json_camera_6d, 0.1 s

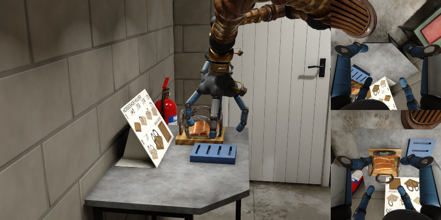R 259 -147 1955, 0 95 30, -82 17 -54, 116, tips 0 -68 179, 68 0 179, 0 68 179, -67 0 179. L 164 47 1282, -3 94 35, -20 34 -92, 137, tips 0 79 179, 79 0 179, 0 -78 179, -79 0 178. Base. Camera 682, -3 -97 -26
{"right": {"position": [0.259, -0.147, 1.955], "rotation": [0.567, 0.243, -0.787, -0.824, 0.172, -0.540], "gripper": 0.116, "thumb": [0.000, -0.068, 0.179], "index": [0.068, 0.000, 0.179], "middle": [0.000, 0.068, 0.179], "ring": [-0.067, 0.000, 0.179]}, "left": {"position": [0.164, 0.047, 1.282], "rotation": [0.979, 0.098, -0.181, -0.204, 0.335, -0.920], "gripper": 0.137, "thumb": [0.000, 0.079, 0.179], "index": [0.079, 0.000, 0.179], "middle": [0.000, -0.078, 0.179], "ring": [-0.079, 0.000, 0.178]}, "base": [0.000, 0.000, 0.000]}

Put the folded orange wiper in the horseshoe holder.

{"right": {"position": [0.271, -0.167, 1.940], "rotation": [0.566, 0.222, -0.794, -0.825, 0.145, -0.547], "gripper": 0.116, "thumb": [0.000, -0.067, 0.179], "index": [0.069, 0.000, 0.179], "middle": [0.000, 0.068, 0.179], "ring": [-0.068, 0.000, 0.179]}, "left": {"position": [0.164, 0.047, 1.282], "rotation": [0.979, 0.098, -0.181, -0.204, 0.337, -0.919], "gripper": 0.138, "thumb": [0.000, 0.079, 0.179], "index": [0.079, 0.000, 0.179], "middle": [0.000, -0.078, 0.179], "ring": [-0.079, 0.000, 0.178]}, "base": [0.000, 0.000, 0.000]}
